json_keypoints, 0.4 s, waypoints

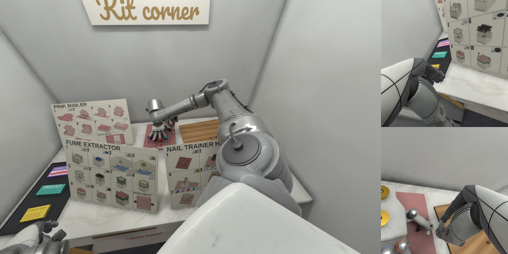R 616 -531 79, -8 -2 -100, 6 -100 1, 3, tips 16 37 134, 17 64 136, 7 49 68, -12 47 60. L 468 134 133, 0 0 -100, -100 0 0, 104, tips 9 10 133, 25 -112 135, 6 -113 135, -11 -113 131. Base. Head -53 41. Camera 105 -69 659, 45 -60 -66, -80 -61 0
{"right": {"points": [626.0, -528.6, 198.9, 615.3, -519.2, 79.2, 616.7, -542.1, 79.5], "thumb": [16.3, 36.9, 133.7], "index": [17.4, 63.6, 135.8], "middle": [7.3, 48.6, 67.9], "ring": [-11.5, 46.6, 60.5]}, "left": {"points": [468.1, 133.5, 253.1, 406.1, 133.8, 133.1, 529.8, 133.9, 133.0], "thumb": [8.8, 9.9, 133.1], "index": [24.9, -112.5, 134.8], "middle": [6.5, -112.6, 135.3], "ring": [-11.4, -113.3, 131.3]}, "base": [0.0, 0.0, 0.000], "head": [-0.919, 0.720]}

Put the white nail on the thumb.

{"right": {"points": [663.8, -520.7, 182.3, 625.5, -518.7, 68.1, 627.1, -538.7, 69.0], "thumb": [19.3, 47.7, 130.1], "index": [19.0, 52.5, 132.2], "middle": [7.3, 48.6, 67.8], "ring": [-11.5, 46.8, 60.5]}, "left": {"points": [468.9, 133.9, 252.6, 406.8, 134.1, 132.8, 530.5, 134.1, 132.4]}, "head": [-0.917, 0.721]}
